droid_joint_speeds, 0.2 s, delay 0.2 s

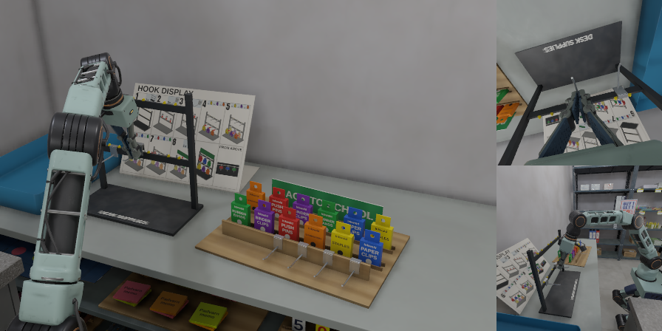R joints -16 33 22 59 -23 72 33, 634 271 179, 37 2 -93, -5 100 1, 2. Torso joints 190. Base. Camera -437 -622 780, 81 41 -43, 45 -89 -1

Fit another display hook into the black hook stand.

[-0.01, 0.06, -0.01, -0.06, -0.01, 0.01, -0.01, 1.00, 0.000, 0.000, 0.000, 0.00]
